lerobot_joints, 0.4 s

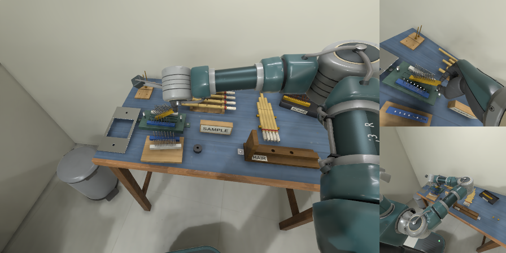R joints 98 32 -103 110 -128 79 -78, 571 -26 98, 9 8 -99, 96 -26 7, 1, tips 16 35 123, 17 59 125, 7 44 66, -10 41 59, -21 40 54. Torso joints 581. Base. Head -8 50. Camera 130 -13 517, 63 -9 -77, -14 -99 0
{"j1.pos": 98.5, "j2.pos": 32.2, "j3.pos": -103.0, "j4.pos": 110.3, "j5.pos": -128.3, "j6.pos": 79.0, "j7.pos": -77.7, "grip.pos": 1, "thumb_x.pos": 15.7, "thumb_y.pos": 35.4, "thumb_z.pos": 123.4, "index_x.pos": 16.5, "index_y.pos": 58.5, "index_z.pos": 124.8, "middle_x.pos": 6.5, "middle_y.pos": 43.5, "middle_z.pos": 66.1, "ring_x.pos": -9.8, "ring_y.pos": 40.8, "ring_z.pos": 59.0, "little_x.pos": -21.3, "little_y.pos": 40.2, "little_z.pos": 53.6, "t1.pos": 580.5, "forward.pos": 0.0, "left.pos": 0.0, "turn_left.pos": 0.0, "pan.pos": -8.1, "tilt.pos": 50.1}

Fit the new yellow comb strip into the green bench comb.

{"j1.pos": 100.0, "j2.pos": 32.1, "j3.pos": -103.5, "j4.pos": 110.2, "j5.pos": -127.0, "j6.pos": 78.8, "j7.pos": -77.8, "grip.pos": 0, "thumb_x.pos": 16.7, "thumb_y.pos": 36.1, "thumb_z.pos": 123.5, "index_x.pos": 16.1, "index_y.pos": 57.8, "index_z.pos": 124.8, "middle_x.pos": 6.6, "middle_y.pos": 44.1, "middle_z.pos": 65.7, "ring_x.pos": -9.9, "ring_y.pos": 41.3, "ring_z.pos": 57.9, "little_x.pos": -21.1, "little_y.pos": 40.6, "little_z.pos": 52.3, "t1.pos": 580.3, "forward.pos": 0.1, "left.pos": 0.0, "turn_left.pos": 0.0, "pan.pos": -8.0, "tilt.pos": 50.1}
